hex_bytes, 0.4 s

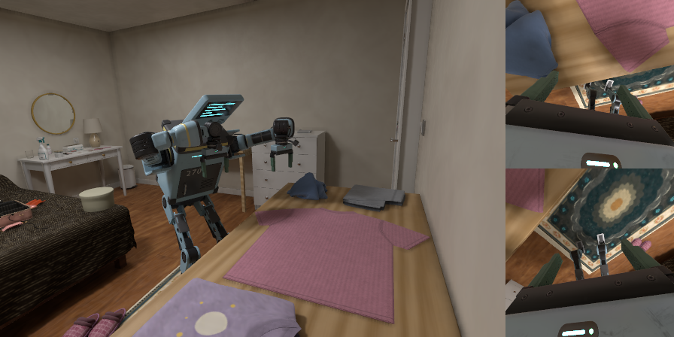R -191 326 1298, 0 100 0, -79 0 -61, 110. L 139 343 1421, 0 100 0, -79 0 -61, 110. Base. Camera 1333, -1 24 97, 100 4 0

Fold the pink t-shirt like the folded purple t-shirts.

8008008008008008000008008008008008008000009714CD8EC
